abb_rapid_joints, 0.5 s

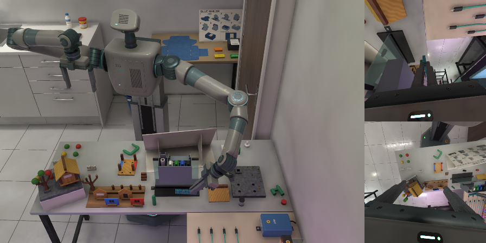R joints 129 34 -88 115 -51 97 -96, 425 -120 585, 0 0 -100, 0 100 0, 128. L joints 72 70 -91 75 -52 66 97, 588 486 173, 11 -60 -80, 96 27 -7, 9. Torso joints 811. Base. Camera 1633 744 1491, -74 -22 -63, -26 96 -2
T_ROB_R: MoveAbsJ [128.7,33.7,-87.8,114.6,-50.6,97.0,-95.8], vmax, fine, tool0;
T_ROB_R: g_MoveTo 128.0;
T_ROB_L: MoveAbsJ [71.7,70.4,-90.5,74.9,-51.7,65.8,96.8], vmax, fine, tool0;
T_ROB_L: g_MoveTo 8.6;
Set_torso [811.0];
Set_base [0.0,0.0,0.0];

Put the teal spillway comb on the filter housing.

T_ROB_R: MoveAbsJ [128.8,33.7,-87.8,114.7,-50.6,97.0,-95.7], vmax, fine, tool0;
T_ROB_L: MoveAbsJ [81.0,74.3,-86.0,71.4,-49.9,82.3,99.5], vmax, fine, tool0;
T_ROB_L: g_MoveTo 0.0;
